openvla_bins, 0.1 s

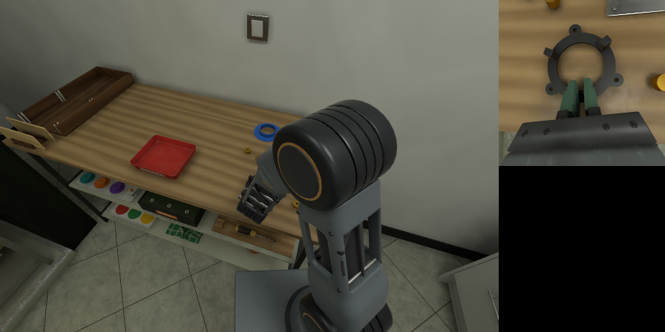R 36 99 738, 12 0 99, 98 14 -12, 11. Base. Head -2 50. Camera 661, 0 -64 -77

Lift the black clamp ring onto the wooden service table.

128 129 130 128 128 128 1 128 128 128 128 128
